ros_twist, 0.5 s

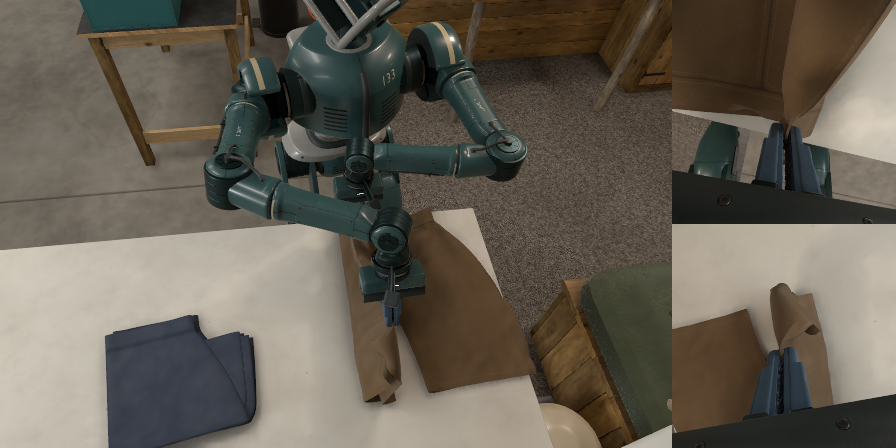R 592 -105 210, 33 -4 -94, -17 -99 -2, 3. L 256 -50 90, 0 0 -100, -17 -98 0, 5. Base. Camera 941 -331 1086, -55 18 -82, 31 95 0

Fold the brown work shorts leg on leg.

right_twist: {linear: {x: 0.000, y: 0.000, z: 0.000}, angular: {x: 0.00, y: 0.00, z: 0.00}}
right_gripper: {position: 0.005}
left_twist: {linear: {x: 0.000, y: 0.000, z: 0.000}, angular: {x: 0.00, y: 0.00, z: 0.00}}
left_gripper: {position: 0.002}
cmd_vel: {linear: {x: 0.007, y: 0.035}, angular: {z: 0.028}}
